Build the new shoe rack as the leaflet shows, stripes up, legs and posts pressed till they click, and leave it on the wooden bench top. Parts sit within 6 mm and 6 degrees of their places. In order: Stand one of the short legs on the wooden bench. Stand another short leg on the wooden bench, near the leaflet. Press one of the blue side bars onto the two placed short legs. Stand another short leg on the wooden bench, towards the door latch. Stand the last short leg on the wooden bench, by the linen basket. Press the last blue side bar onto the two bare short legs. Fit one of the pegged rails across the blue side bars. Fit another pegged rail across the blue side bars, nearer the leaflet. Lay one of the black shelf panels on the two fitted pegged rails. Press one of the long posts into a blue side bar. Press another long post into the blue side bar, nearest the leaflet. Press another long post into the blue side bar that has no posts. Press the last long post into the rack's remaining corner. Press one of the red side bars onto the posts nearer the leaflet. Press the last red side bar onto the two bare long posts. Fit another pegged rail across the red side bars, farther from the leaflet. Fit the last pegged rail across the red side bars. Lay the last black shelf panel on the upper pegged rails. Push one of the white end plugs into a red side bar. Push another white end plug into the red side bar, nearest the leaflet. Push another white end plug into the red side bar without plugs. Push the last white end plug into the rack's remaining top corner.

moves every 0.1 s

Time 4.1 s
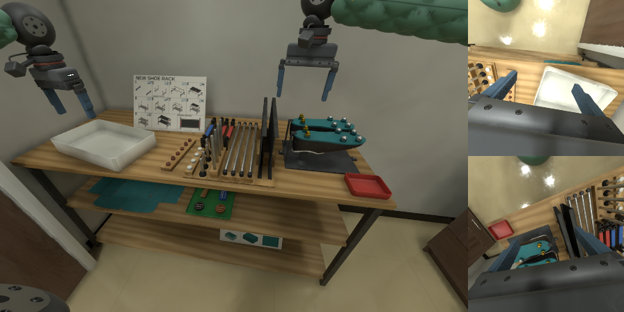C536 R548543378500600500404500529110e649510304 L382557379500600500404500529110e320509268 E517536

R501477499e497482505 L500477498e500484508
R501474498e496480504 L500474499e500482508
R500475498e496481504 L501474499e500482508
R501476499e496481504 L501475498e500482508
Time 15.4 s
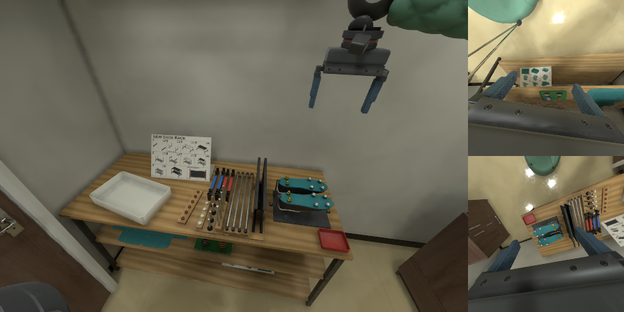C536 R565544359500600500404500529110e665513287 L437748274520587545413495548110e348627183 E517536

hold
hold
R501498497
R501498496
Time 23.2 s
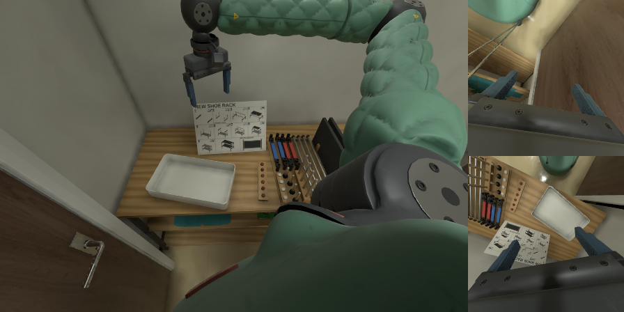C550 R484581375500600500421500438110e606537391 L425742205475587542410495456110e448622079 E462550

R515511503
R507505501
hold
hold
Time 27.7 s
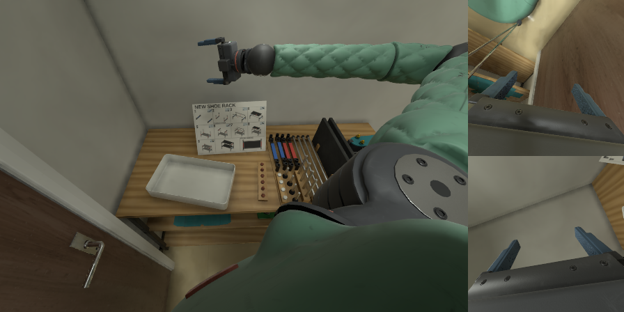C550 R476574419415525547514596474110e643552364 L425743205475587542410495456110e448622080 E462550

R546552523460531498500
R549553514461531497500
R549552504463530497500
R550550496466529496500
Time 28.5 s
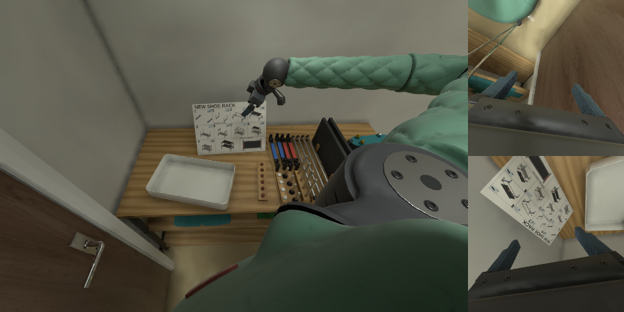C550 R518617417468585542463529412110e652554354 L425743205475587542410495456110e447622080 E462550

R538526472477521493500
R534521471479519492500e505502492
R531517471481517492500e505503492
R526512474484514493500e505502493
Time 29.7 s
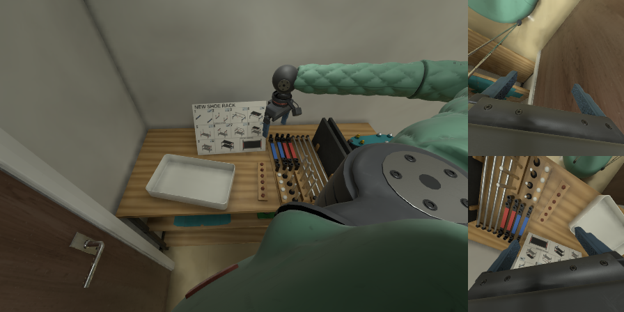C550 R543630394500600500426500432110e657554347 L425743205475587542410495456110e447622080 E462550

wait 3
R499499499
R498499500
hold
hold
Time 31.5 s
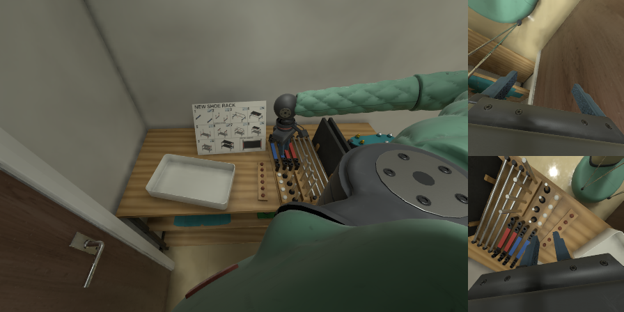C550 R556652379516598490436502423028e658555345 L425742205475587542410495456110e447622080 E462550

R524538470493494492500
R525538470493493492500
R524538471494493491500
R524538471494493491500
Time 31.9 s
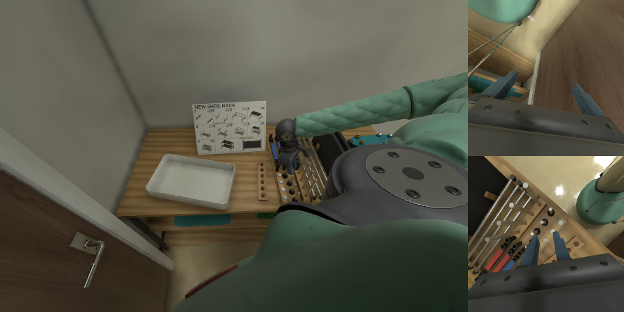C550 R567669366530594482444502417028e656555348 L425743205475587542410495456110e447622080 E462550

R523537472494494492500
R523536472494494492500
R521533474494494493500
R516523481496496495500
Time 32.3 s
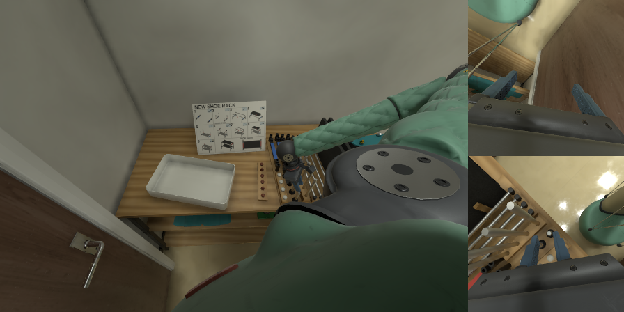C550 R577685355542588477452500412028e651557355 L425743205475587542410495456110e447622080 E462550

R511515487497497496500
R504506493
hold
hold
hold
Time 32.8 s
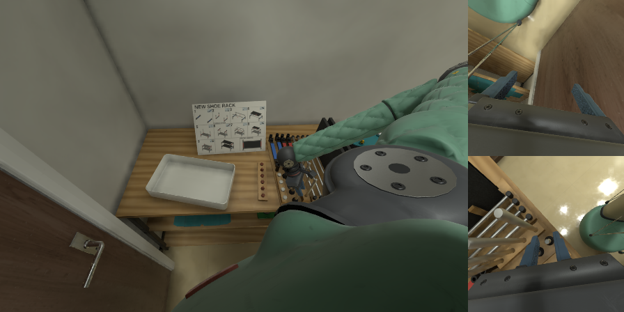C550 R579688353545586477454500411028e649559357 L425743205475587542410495456110e447622080 E462550

hold
R500499500
hold
hold
hold
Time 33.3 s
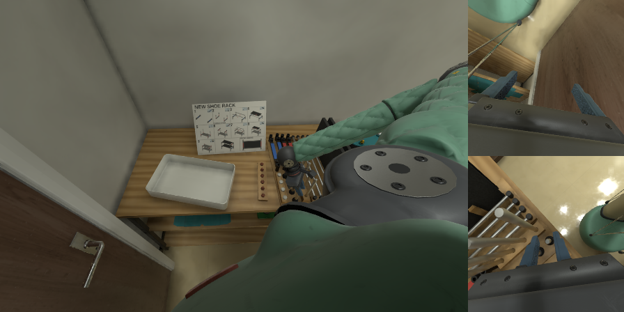C550 R579688353545586477454500411028e649559357 L425743205475587542410495456110e447622080 E462550

R500506499
R500513499
R499517500
R499517500
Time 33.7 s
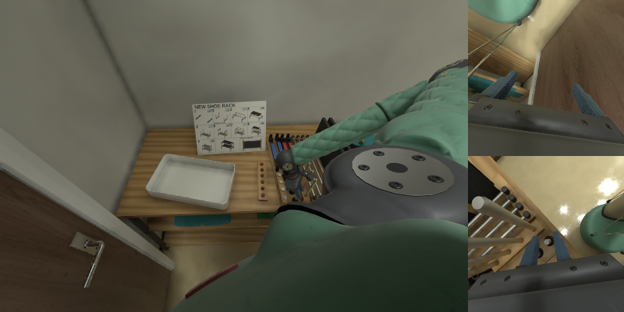C550 R579694353545586476454500411028e646561361 L425743205475587542410495456110e447622080 E462550

R499515500
R500511499
R500505499
hold
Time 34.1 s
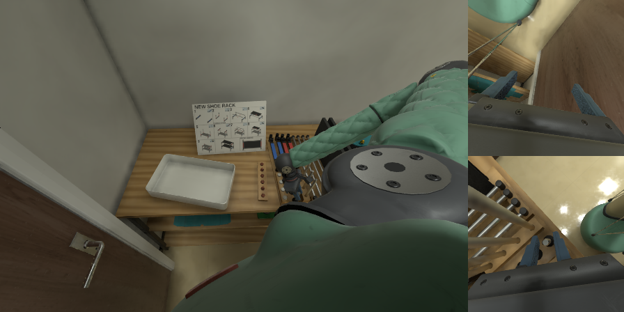C550 R579699353545586476454500411028e643563363 L425743205475587542410495456110e447622080 E462550

hold
R499498499501500500472
hold
hold
hold
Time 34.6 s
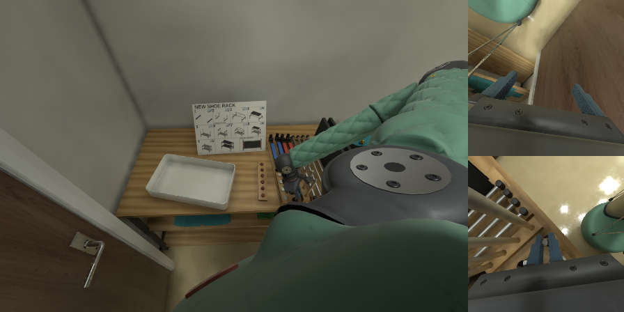C550 R579699353545587477454500411011e643563363 L425743205475587542410495456110e447622080 E462550

hold
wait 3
R500488499
R500476499
R500463499
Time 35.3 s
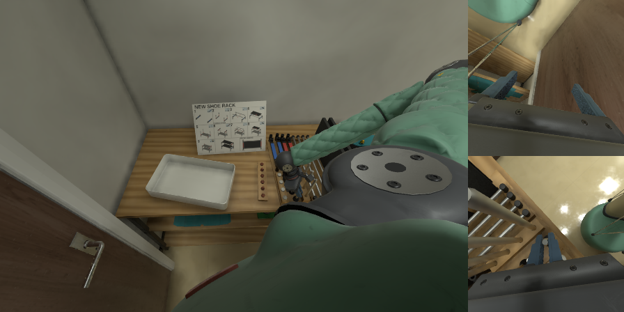C550 R579694353544587477454500411011e646561360 L425742205475587542410495456110e447622080 E462550

R500454498
R499449498
R496450500499499500500
R487457505499496500500
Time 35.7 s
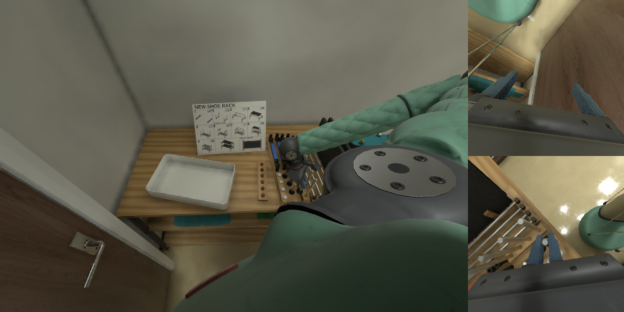C550 R578673354544587477454500411011e655554350 L425743205474587542410495456110e447622080 E462550

R476467510500492499500
R463478517500489499500
R454487522500487500500
R451495523500486500500
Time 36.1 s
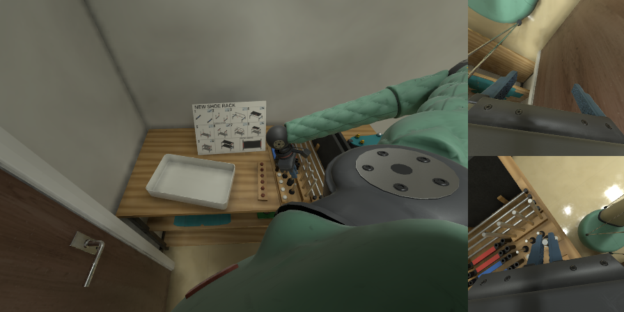C550 R564663361547587484468500405011e648557359 L425743206474587542410495456110e447622080 E462550

R450499522500485500500
R450502522500485500500e454513543
R452503521500485500500
R450502522501485500500
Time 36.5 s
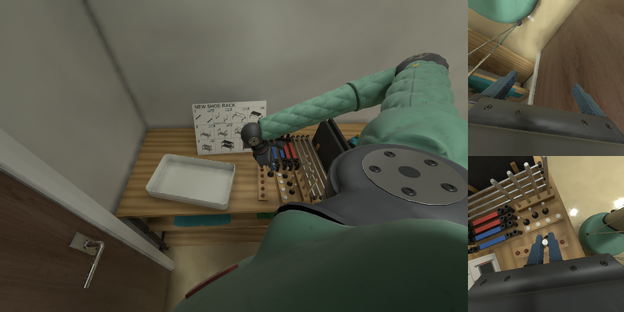C550 R542664370550586495491500400011e628563377 L425742205475587542410495456110e448622080 E462550

R450503521501485500500
R452504521500485500500
R451504522500485500500e453509526
R450503522500485501500e452505524
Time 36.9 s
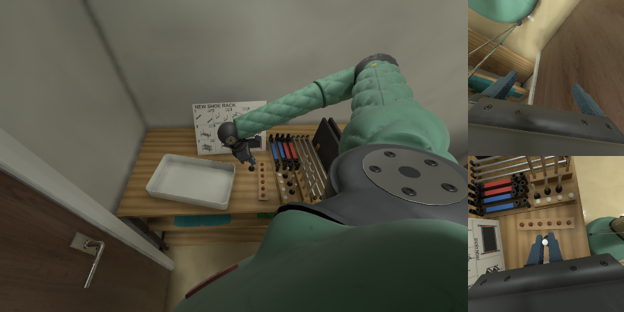C550 R521666380550586506513500401011e607569390 L425743205475587542410495456110e448622080 E462550

R450503522501485501500
R451502521501486500500
R450502521500485500500
R451503521500485501500e454502514
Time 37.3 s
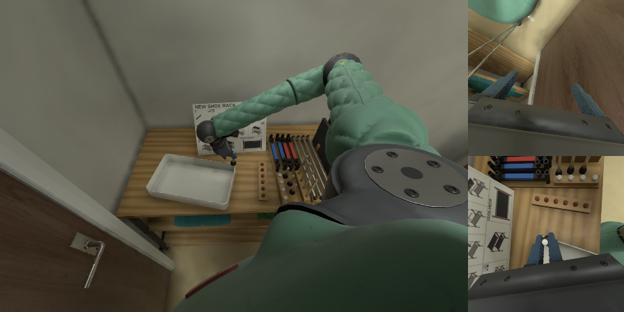C550 R499668391547586517535499406011e587571398 L426743205475587542410495456110e449622079 E462550

R450504522501485501500
R449503522501485500500
R449502521500485500500
R450502521500485501500e457500507
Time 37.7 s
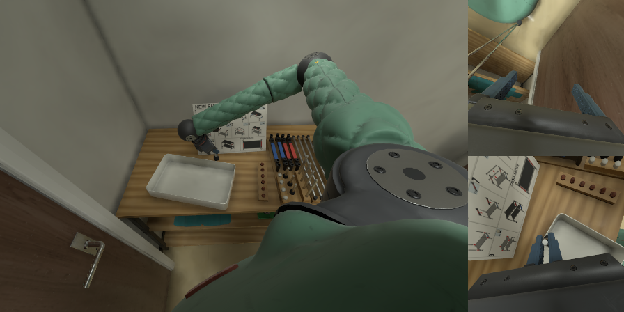C550 R477670401542586527555499417011e568572403 L426743205475587542410495456110e449622079 E462550

R450503522501485501500e456500505
R450503522501485501500e457502503
R450503521500485501500e458501502
R449503522500485500500e459501501
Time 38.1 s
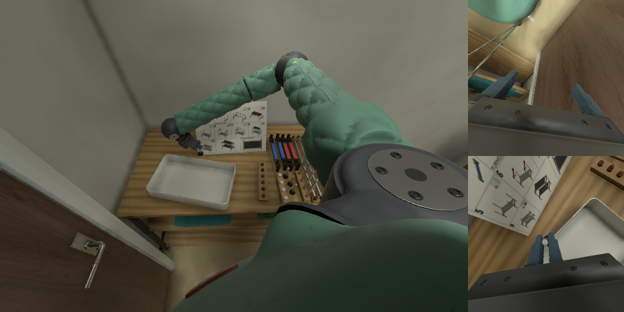C550 R455673411535587536573499432011e549572404 L426743205475587542410495456110e449622079 E462550

R450502522501485501500e459502499
R450503521501485501500e461501498
R451503521500485500500
R449503522500485500500
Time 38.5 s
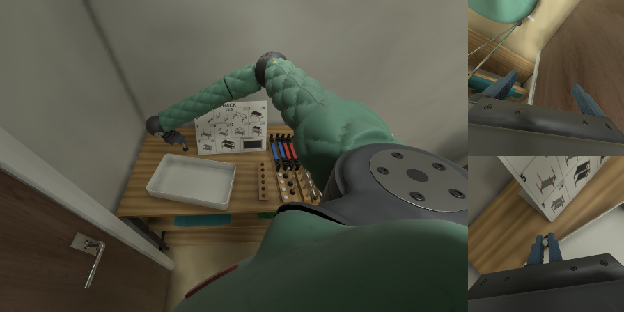C550 R432674420526586543586499450011e532572404 L426742205475587542410495456110e450622079 E462550

R449503522500485501500
R450504521500485501500e461504492
R450504521501485501500e460505490
R450503521501485501500e460505489
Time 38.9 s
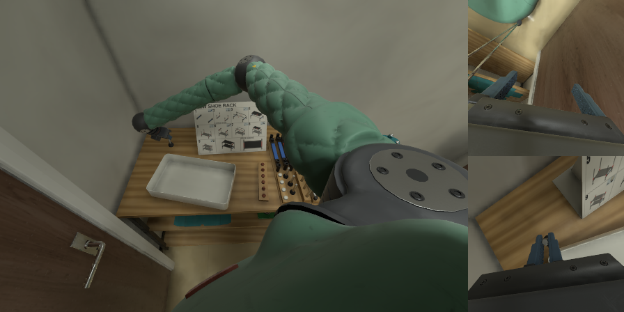C550 R409677430515587548595499470011e515575400 L426743205475587542410495456110e450622079 E462550

R452504520500485501500
R451504521500485501500
R452507521500485501500
R453512520501486501500
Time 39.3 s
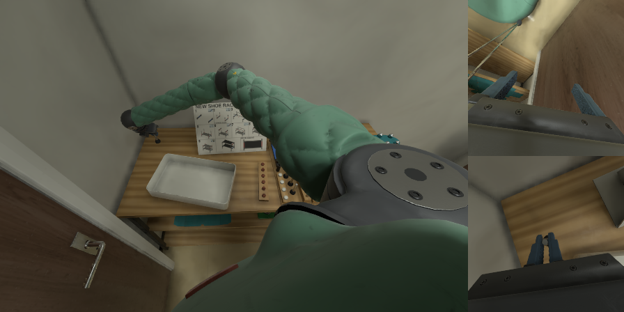C550 R387679440504587550600499493011e499578394 L426742205475587542410495456110e450622079 E462550

R456517519501487501500e455521475
R464526516500489501500e457526471
R472531513500491501500e461531469
R486528506501495501500
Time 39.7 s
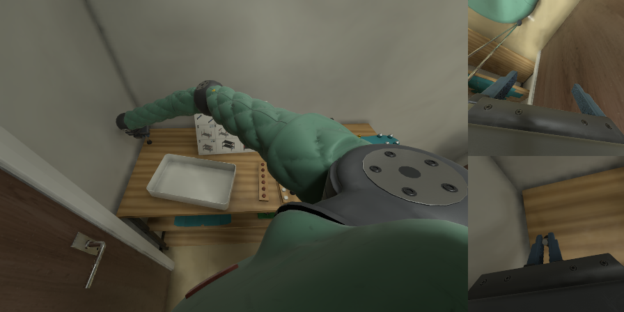C550 R370691447496587549600500510011e482588383 L427743205475587542410495456110e451622079 E462550

R497520502501498501500
R502509501
hold
hold
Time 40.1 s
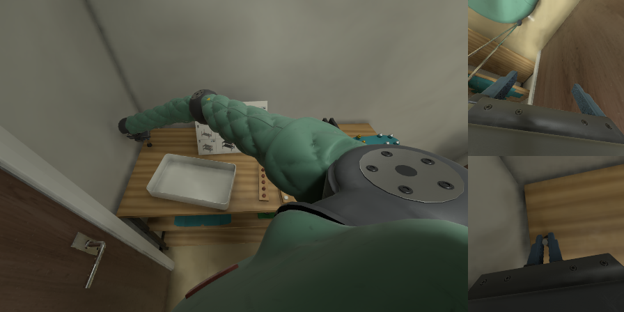C550 R369696447494586550599500512011e479593380 L427743205475587542410495456110e451622079 E462550

hold
hold
hold
R503499500
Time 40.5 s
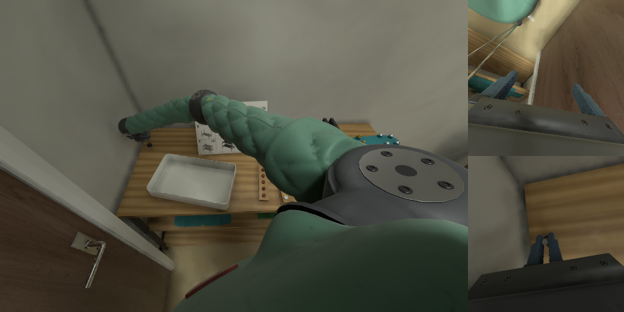C550 R369696448494586550599500511011e479593380 L427743205475587542410495456110e451622079 E462550

hold
R503498500
hold
hold
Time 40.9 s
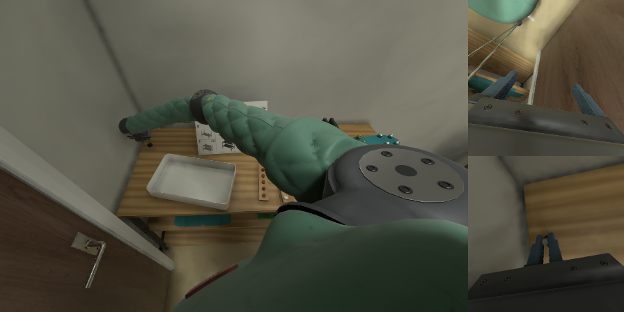C550 R369697448494586550599500511011e479593380 L427743205475587542410495456110e451622079 E462550

hold
R502501500
R502504500
R502505499
R502505499
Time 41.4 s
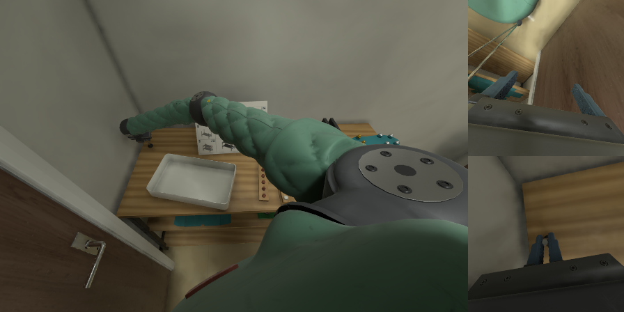C550 R369699448494586550599500511011e479594380 L427743205475587542410495456110e451622079 E462550

R502504500
R501504500
hold
hold
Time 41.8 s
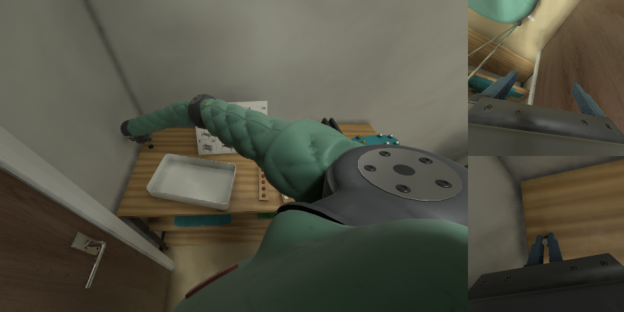C550 R369701448494586550599500511011e478596378 L427743205475587542410495456110e451622079 E462550

hold
R502499499500500500515
hold
hold
hold
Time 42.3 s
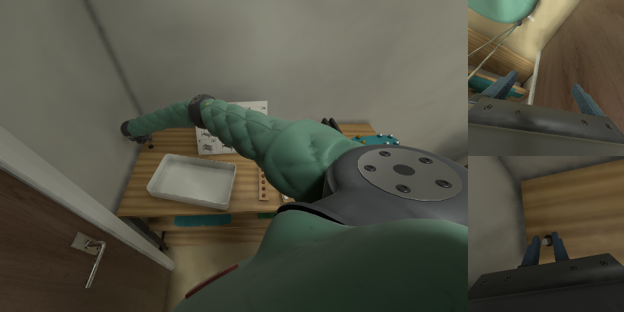C550 R369701448494586550599500511026e478596378 L427743205475587542410495456110e451622079 E462550

hold
hold
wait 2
R501488499
R502477499
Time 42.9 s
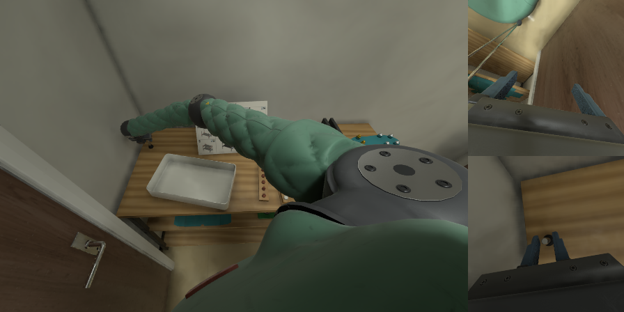C550 R369699448494586550599500511026e479595379 L427743205475587542410495456110e451622079 E462550

R503469500e504482509
R506466499500500500503
R514473495500501500500
R525485491500502500500
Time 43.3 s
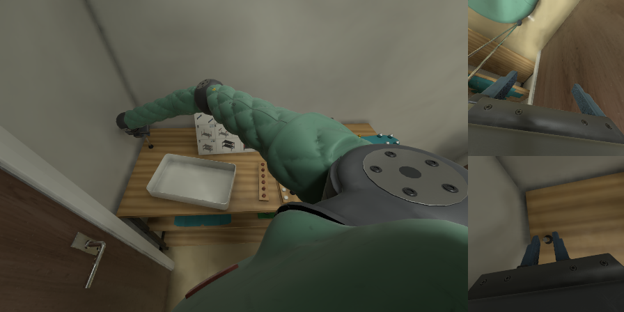C550 R372687447495586551599500511029e485585386 L427743205475587542410495456110e451622079 E462550

R537494486500503500500
R546497483501504500500e538490519
R551499482501504500500e539490518
R553500481501504499500
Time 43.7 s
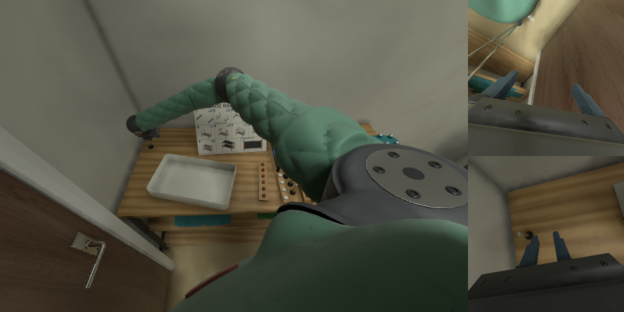C550 R390686440497585552600500506029e503580395 L427743205475587542410495456110e451622079 E462550

R553500480500504499500
R552500480500504500500
R551501481501505500500e537496509
R551501481501505499500e535494508
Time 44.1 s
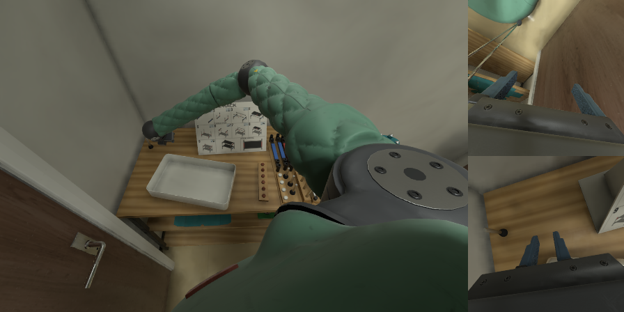C550 R412686431500585553600500499029e522577401 L426743204475587542410495456110e450622079 E462550

R552500480501504499500e536495507
R553500480501504499500
R553499480501504499500
R553501480501505499500
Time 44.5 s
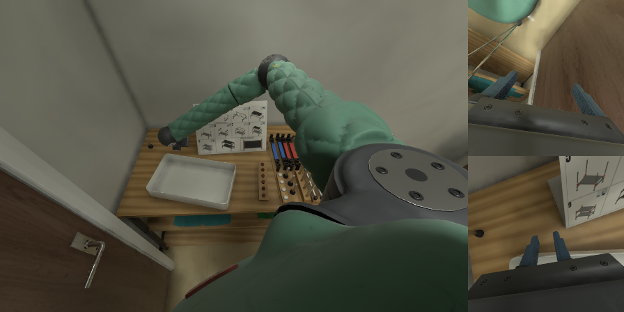C550 R435686422504584555600499494029e540574404 L426742205475587542410495456110e450622079 E462550

R551500481501505500500
R552500480501504500500e538497500
R551500481501504499500e535496499
R551500481501504499500e536499497
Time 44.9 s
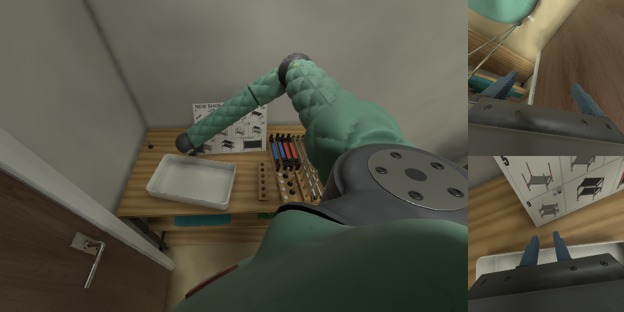C550 R457686414508583556599499487029e557573404 L426742205475587542410495456110e449622079 E462550

R550500480501504500500e537499496
R550499480501505500500
R551499480501505499500
R551500480501504499500
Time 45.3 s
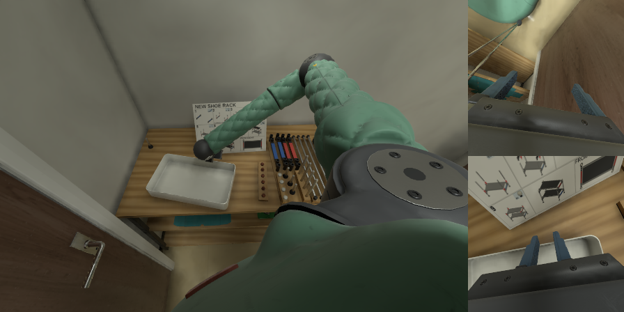C550 R479686406512582556598499480029e574573401 L426742205475587542410495456110e449622079 E462550

R550500480501504499500
R551500479501504500500e536498489
R552499479501504500500
R550499480501504499500
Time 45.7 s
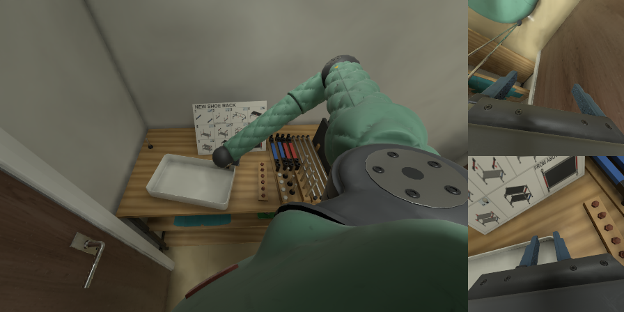C550 R501687397515581557597499475029e592572396 L426742205475587542410495456110e449622079 E462550

R551500479501505499500e542505481
R551499479502505499500e547505478
R550498480502504500500
R550499480501504500500
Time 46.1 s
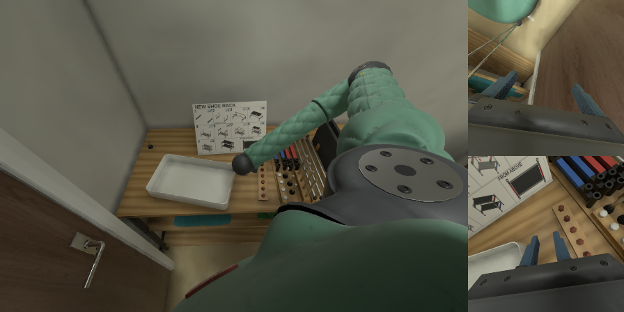C550 R523687389520579557595499468029e611573387 L425742205475587542410495456110e448622080 E462550

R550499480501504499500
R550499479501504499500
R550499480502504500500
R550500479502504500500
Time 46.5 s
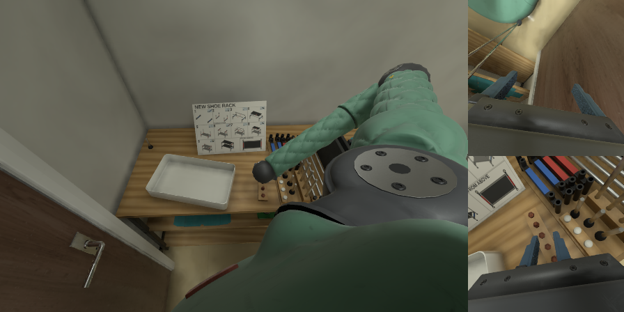C550 R545687380524578557593500463029e629570376 L425743205475587542410495456110e448622080 E462550

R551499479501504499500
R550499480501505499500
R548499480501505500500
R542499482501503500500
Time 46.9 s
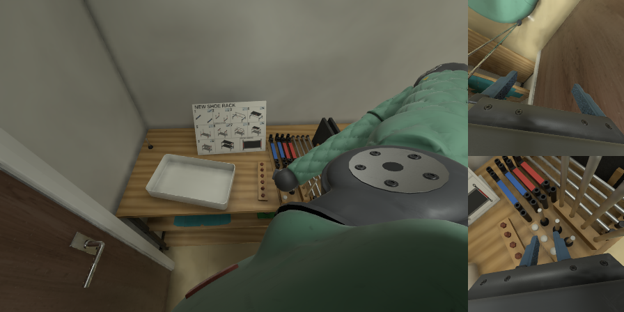C550 R567688372528577557590500456029e644564363 L425743205475587542410495456110e447622080 E462550

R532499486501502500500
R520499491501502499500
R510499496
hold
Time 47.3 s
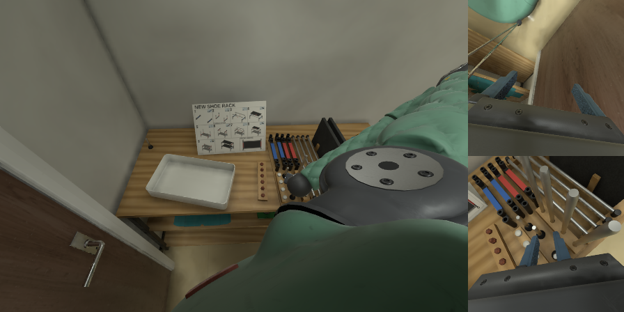C550 R577688368530576557589500454029e649560357 L425743206474587542410495456110e447622080 E462550

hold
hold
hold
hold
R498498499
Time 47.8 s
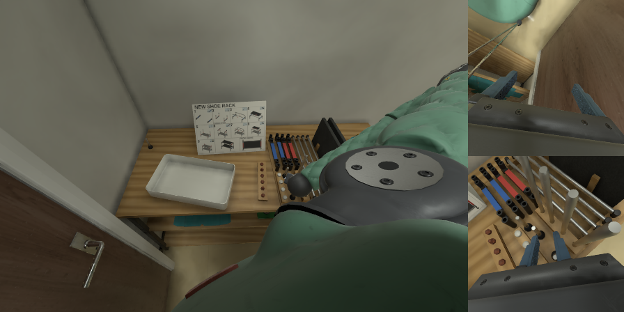C550 R577688368530576557589500454029e650560357 L425743205475587542410495456110e447622080 E462550

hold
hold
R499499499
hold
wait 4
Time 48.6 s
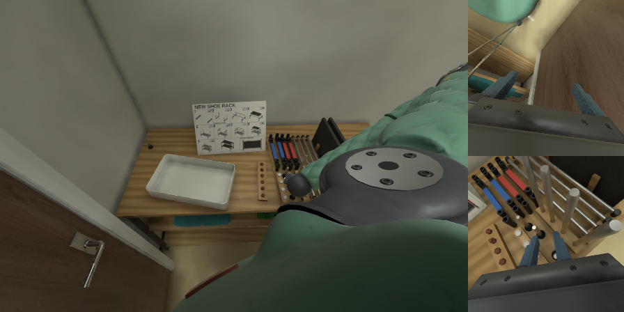C550 R577688368530576557589500454029e649560357 L425743205475587542410495456110e447622080 E462550

R499499491
R498500482
R497503481
R497507485
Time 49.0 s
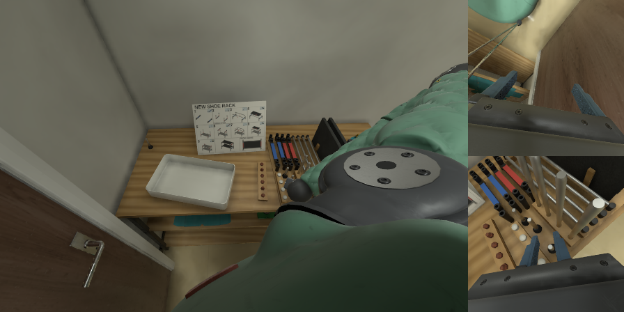C550 R576689362530576557589500454029e648562359 L425743205475587542410495456110e447622080 E462550

R499514491
R499520497e491514508
R499518499e494513506
R500518498e493512507
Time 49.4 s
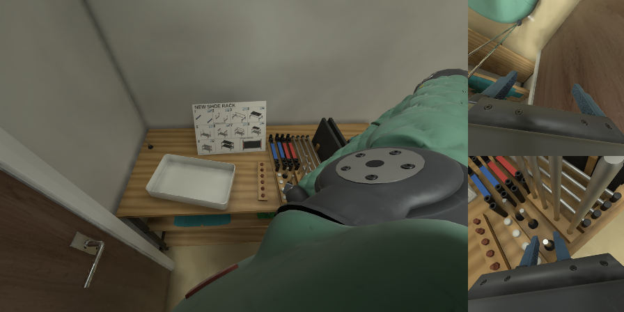C550 R576697360530577557589500454029e644567363 L425743205475587542410495456110e447622080 E462550

R499508499
R499500500
hold
hold
R500499499500500501471
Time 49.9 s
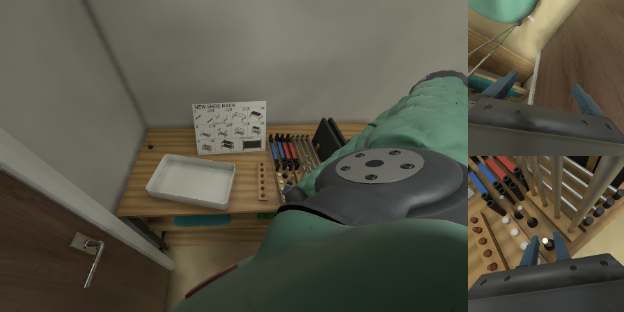C550 R576698360530576557589500454029e642569364 L425743205475587542410495456110e447622080 E462550

hold
hold
hold
hold
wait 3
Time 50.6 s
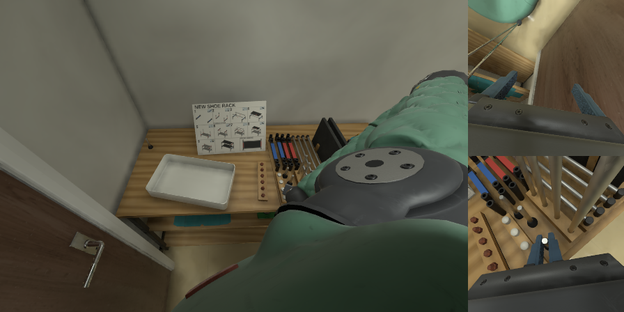C550 R576698360529577557589500454011e643569363 L425743205475587542410495456110e447622080 E462550

R499488499
R499476499
R500466499
R498462500
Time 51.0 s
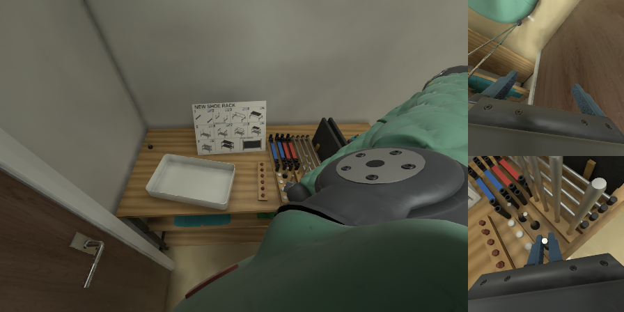C550 R576690360529577557589500454011e647563359 L425743205475587542410495456110e447622080 E462550

R492466504
R482472510
R470477519
R460479526500499499500
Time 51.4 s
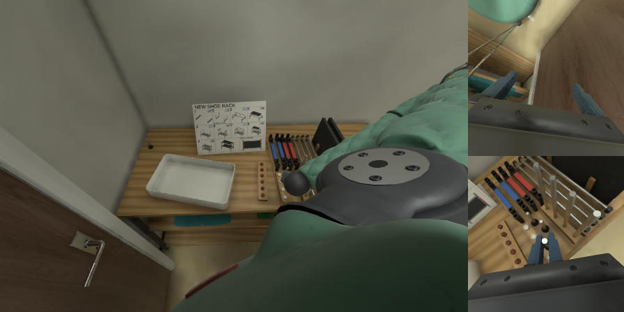C550 R569677365529577557589501454011e649559358 L425743206474587542410495456110e447622081 E462550

R455481529
R454482529
R455481528
R455480527501499500500
